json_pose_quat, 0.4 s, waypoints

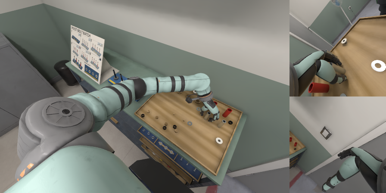R 405 -352 507, 0 0 -100, 100 0 0, 81, tips 13 -10 103, 18 89 104, 3 90 105. L 513 26 27, 0 0 -100, 3 100 0, 30, tips 12 -18 105, 20 -60 106, 5 -61 105. Base. Head 40 47. Camera 100 50 581, 45 44 -77, 64 -76 -6
{"right": {"position": [0.405, -0.352, 0.507], "rotation": [0.002, -0.707, -0.707, 0.000], "gripper": 0.081, "thumb": [0.013, -0.010, 0.103], "index": [0.018, 0.089, 0.104], "middle": [0.003, 0.090, 0.105]}, "left": {"position": [0.513, 0.026, 0.027], "rotation": [0.002, -0.016, -1.000, 0.000], "gripper": 0.030, "thumb": [0.012, -0.018, 0.105], "index": [0.020, -0.060, 0.106], "middle": [0.005, -0.061, 0.105]}, "base": [0.000, 0.000, 0.000], "head": [0.702, 0.819]}

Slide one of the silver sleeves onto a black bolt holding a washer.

{"right": {"position": [0.406, -0.353, 0.507]}, "left": {"position": [0.514, 0.026, 0.027], "gripper": 0.011, "thumb": [0.012, -0.028, 0.105], "index": [0.020, -0.050, 0.106], "middle": [0.005, -0.052, 0.105]}}
